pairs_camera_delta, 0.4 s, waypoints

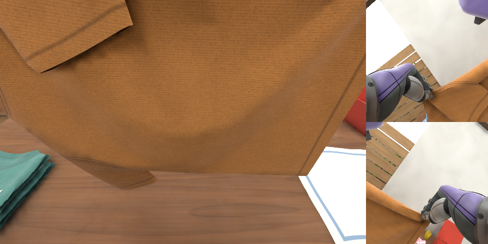R 181 -158 104, 0 33 94, 0 -94 33, 0, tips 16 44 124, 22 51 126, 7 52 126, -12 47 122. L -171 -158 103, 0 33 94, 0 94 -33, 0, tips 17 -39 125, 22 -52 126, 8 -54 127, -12 -47 122. Base. Head 0 35. Camera 368, 0 -82 -58

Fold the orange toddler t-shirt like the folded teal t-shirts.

R: position x=-2 y=+6 z=-5 rotation rx=-0.5 ry=-0.8 rz=-0.6 thumb thumb_x=+5 thumb_y=+39 thumb_z=-24 index index_x=-5 index_y=-26 index_z=-13 middle middle_x=-2 middle_y=-13 middle_z=-7 ring ring_x=+0 ring_y=+1 ring_z=+0 | L: position x=-2 y=+6 z=-5 rotation rx=-0.5 ry=+0.8 rz=+0.6 thumb thumb_x=+5 thumb_y=-44 thumb_z=-27 index index_x=-5 index_y=+28 index_z=-15 middle middle_x=-4 middle_y=+16 middle_z=-9 ring ring_x=+0 ring_y=+0 ring_z=+0 | base forward=+0 left=+0 turn_left=+0.0
